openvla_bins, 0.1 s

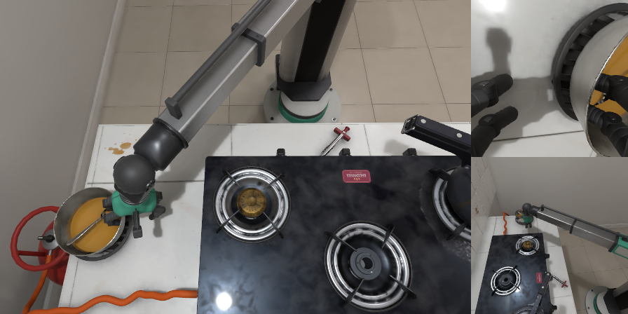R -257 142 744, -30 45 84, -92 9 -37, 66, tips 18 -41 142, 18 41 142, -18 41 142, -18 -41 143. Camera 785, -4 -39 -92

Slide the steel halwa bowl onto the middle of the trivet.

127 128 128 128 128 128 130 128 128 128 128 128 128 128 128 128 128 128 128
